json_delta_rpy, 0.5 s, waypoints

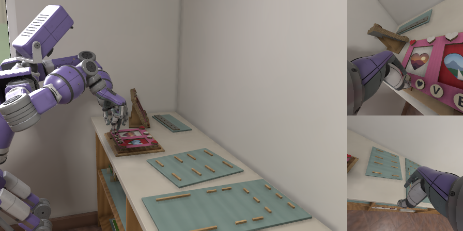R 401 -360 252, 0 0 -100, 94 -34 0, 27, tips 15 18 125, 15 76 126, 6 43 74, -10 40 66. L 492 97 57, -8 7 -99, -66 -75 0, 12, tips 15 -27 125, 15 -64 126, 7 -44 71, -10 -40 63. Base. Camera 149 -1601 661, 35 89 -29, 93 -35 4

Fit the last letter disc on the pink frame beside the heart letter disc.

{"right": {"position": {"x": -0.1, "y": 0.0, "z": 0.0}, "grip": 0.29, "thumb": {"thumb_x": -0.1, "thumb_y": 0.2, "thumb_z": 0.0}, "index": {"index_x": 0.0, "index_y": -0.1, "index_z": 0.0}, "middle": {"middle_x": -0.7, "middle_y": 0.0, "middle_z": -0.4}}, "left": {"position": {"x": 0.5, "y": 1.2, "z": -2.5}, "rotation": {"roll": -0.2, "pitch": -0.7, "yaw": 1.0}, "grip": 0.00, "thumb": {"thumb_x": 0.9, "thumb_y": -4.6, "thumb_z": -0.9}, "index": {"index_x": 0.7, "index_y": 5.5, "index_z": -1.3}, "middle": {"middle_x": -0.1, "middle_y": 0.3, "middle_z": 0.5}, "ring": {"ring_x": 0.0, "ring_y": 0.0, "ring_z": -0.1}}, "base": {"forward": 0.2, "left": 0.2, "turn_left": 0.0}}
